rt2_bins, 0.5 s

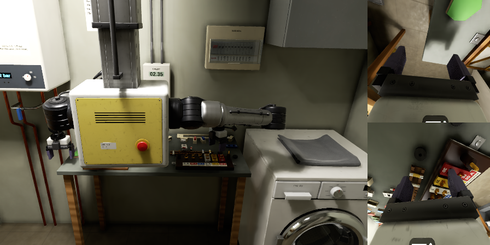R 390 -421 69, -1 0 -100, -89 -45 1, 79. L 327 394 55, 0 0 -100, 0 -100 0, 94. Base. Camera -829 -147 698, 93 -7 -37, -6 -100 2

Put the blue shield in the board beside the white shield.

0 160 96 128 128 127 200 42 128 128 128 128 128 128 0 128 128 128
